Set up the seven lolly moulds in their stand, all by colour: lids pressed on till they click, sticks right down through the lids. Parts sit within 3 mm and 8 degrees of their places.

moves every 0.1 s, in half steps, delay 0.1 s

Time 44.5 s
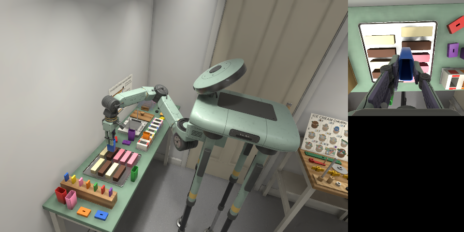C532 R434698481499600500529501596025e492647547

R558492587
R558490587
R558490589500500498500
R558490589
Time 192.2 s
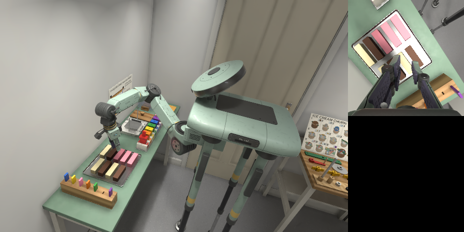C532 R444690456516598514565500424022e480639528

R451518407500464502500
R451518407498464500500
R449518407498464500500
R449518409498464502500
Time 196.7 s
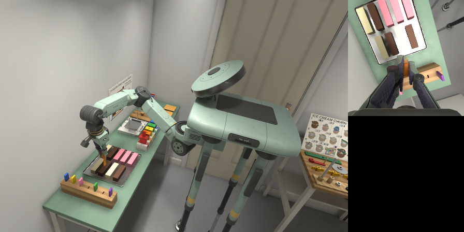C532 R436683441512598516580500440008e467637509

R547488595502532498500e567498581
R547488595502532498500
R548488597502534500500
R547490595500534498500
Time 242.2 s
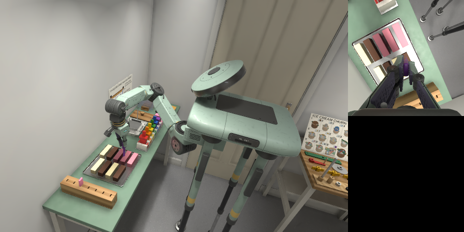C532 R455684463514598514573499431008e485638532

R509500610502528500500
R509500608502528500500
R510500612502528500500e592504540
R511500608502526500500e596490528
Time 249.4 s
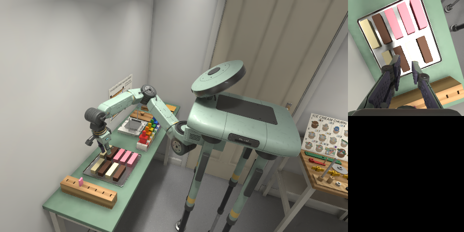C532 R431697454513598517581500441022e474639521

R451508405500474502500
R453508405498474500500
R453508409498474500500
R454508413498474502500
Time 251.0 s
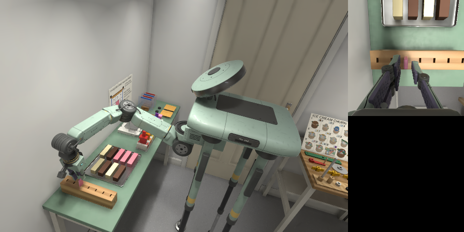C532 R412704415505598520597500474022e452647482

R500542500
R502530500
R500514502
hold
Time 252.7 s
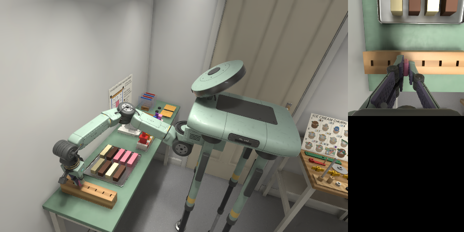C532 R412711415505598520597500474008e451651483

R500408500
R502406502
R503418508
R512446532500506500500
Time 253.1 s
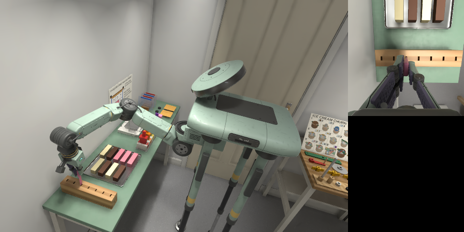C532 R412693415505598520597500474008e454643481

R523466559500514500500
R533482585500522498500
R540490599500526498500
R541498602500526498500
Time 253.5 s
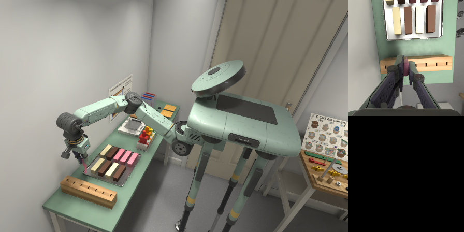C532 R417685427507598519594500465008e459638492

R541500602502526498500
R543502602502526498500
R543502604502526498500
R541500604500528498500
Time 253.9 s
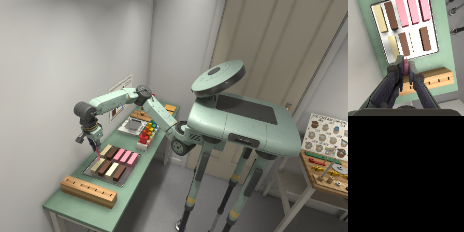C532 R426684449510598517585500448008e470635513

R541500602500526498500
R543502604502526498500
R541502604502526500500
R541500604500526500500
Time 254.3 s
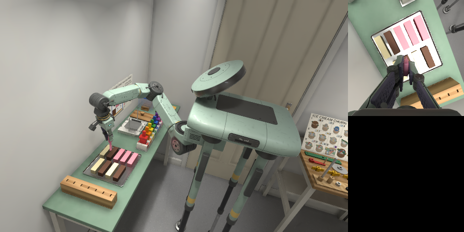C532 R435684472514598515573500432008e486635530

R541500606500526498500
R541500602502526498500
R541500604502526500500
R543500602500526500500
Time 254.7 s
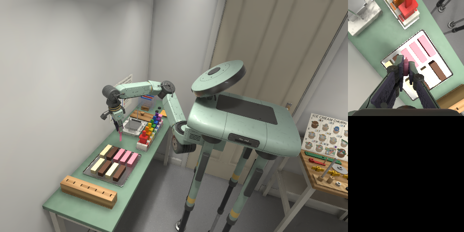C532 R444684494517598512559500419008e504637542

R543500602500526500500
R541500604502526498500
R541500604502526498500
R541500602502526500500
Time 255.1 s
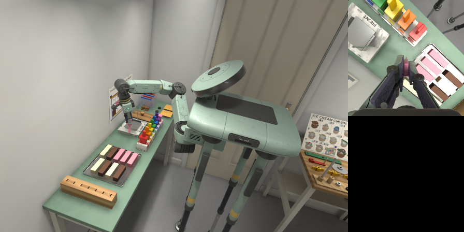C532 R453684517519598508542499409008e522640549

R541500602502526500500
R541500602500524500500
R541500604502526500500
R543500602502526500500
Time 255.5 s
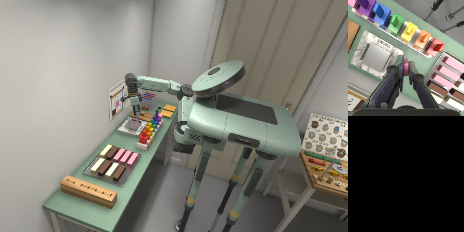C532 R462684539520598504524499403008e537643551

R544500602502526500500
R548502601502526500500
R550502597502526500500e535496494
R556502596502526500500e535488490
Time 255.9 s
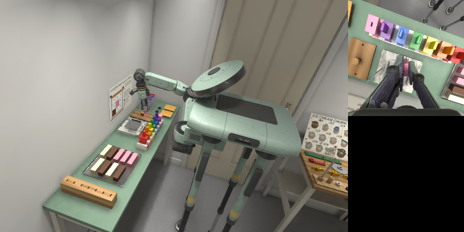C532 R472685561521598500504499400008e546645551

R560504589500526500500e533494492
R569506577500526500500e539500491
R574508564502524500500e543496488
R561506544502518500500e536494487
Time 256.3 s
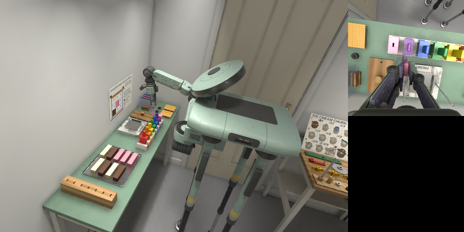C532 R485686581520598495483499401008e554644550

R541504525502512500500
R522504510
R507500503
hold
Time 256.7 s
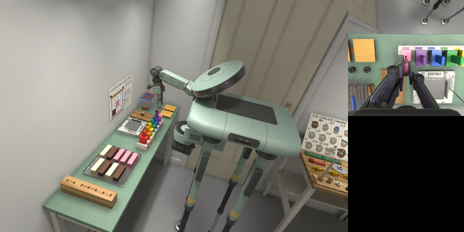C532 R495687588520598495473500404008e561644548

hold
R500512500
R500524500
R498536500
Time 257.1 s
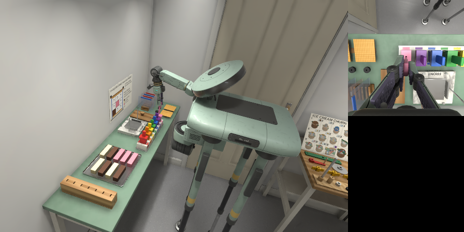C532 R495687588520598495474500403008e561644548

R498546500
R500558500
R500564500
R500552500
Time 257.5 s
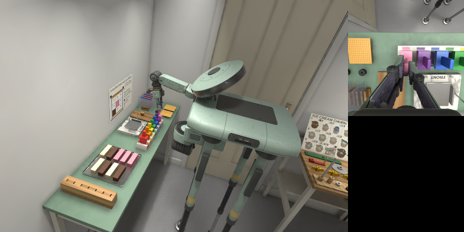C532 R495697588520598495474500403008e562648549

R500532500
hold
R500506500
hold
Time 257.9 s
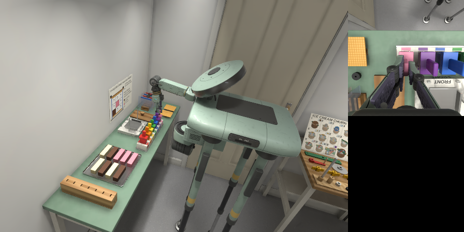C532 R495705588520598495474500404008e563652550

hold
R500506500500500500514
hold
hold
hold
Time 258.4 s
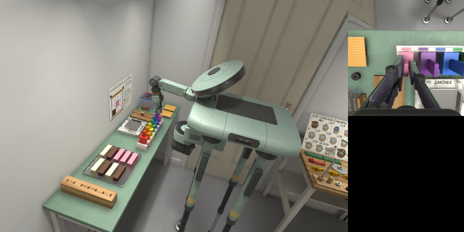C532 R495705588520598495474500403015e563652550

hold
hold
R500492500
R500478500
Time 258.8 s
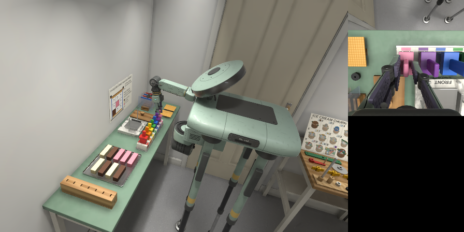C532 R495705588520598495474500404022e563652550

R500456500
R502432500
R514418498500500500540
R531420490498500500540
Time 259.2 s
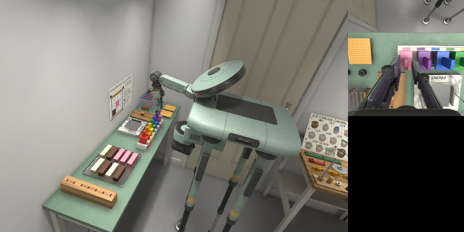C532 R495694588520598495474500403022e562648549

R554434486500500500540e537484479
R572456481500500500540e557500478
R568476482500500498539e555510480
R550488485e540506483
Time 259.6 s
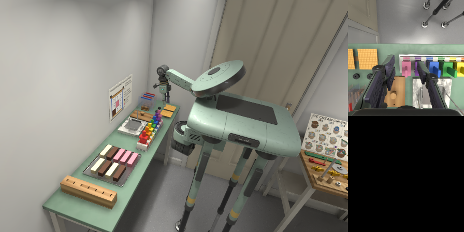C532 R508681584520598495474501404049e570644544

R527496491e522500488
R512498498
hold
R500502500
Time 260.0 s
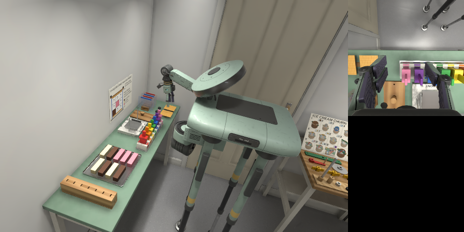C532 R513680583520598495474501403075e576644541

hold
hold
hold
hold
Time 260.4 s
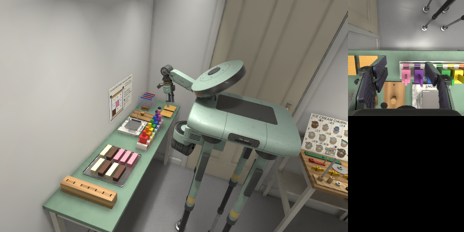C532 R513680583521598495474500403075e575644542

hold
hold
hold
hold
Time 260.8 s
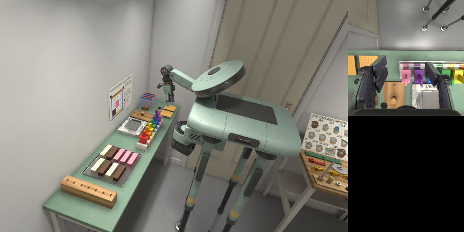C532 R513680583521598495474500403075e575644542

done
